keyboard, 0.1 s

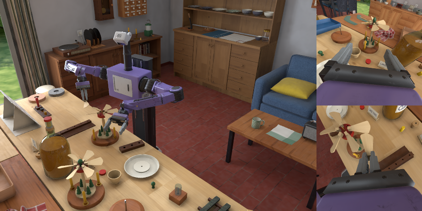R -531 845 1709, 20 76 -62, -95 -1 -32, 11. L -277 871 1334, -34 27 -90, -94 0 35, 94. Base. Camera 1852, 0 47 88, 100 1 0

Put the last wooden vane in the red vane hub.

R> d17 r5 s12 e4 x4
